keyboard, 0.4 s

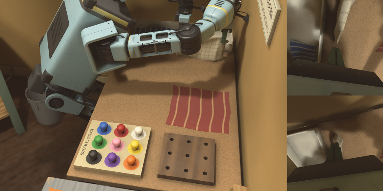R 381 816 1290, 0 100 1, -17 1 -98, 2. L 190 808 1329, 0 100 -1, -18 -1 -98, 2. Base. Camera 1730, -1 67 74, 100 1 0

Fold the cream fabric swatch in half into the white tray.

R> z3 L> x2 B 5 10 0.0
